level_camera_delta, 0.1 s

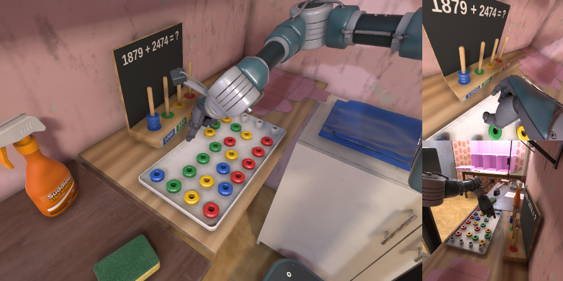R -30 380 482, -38 92 1, 4 0 100, 27, tips 15 18 124, 15 76 125, 7 43 74, -10 40 66, -21 39 60. Camera 457, 4 65 76, 100 -6 0

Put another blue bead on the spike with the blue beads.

R543512466501494499501t500500500m500500500r500500500l500500499
